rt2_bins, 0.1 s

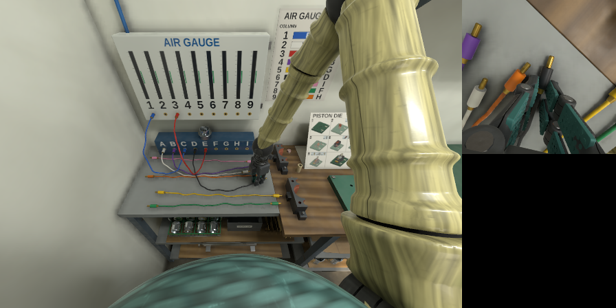R 606 -248 879, 0 -2 -100, -97 -22 0, 13. Base. Camera 130 -17 1564, 70 -14 -70, -19 -98 0

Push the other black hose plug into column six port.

0 127 128 134 128 128 129 255 128 128 128
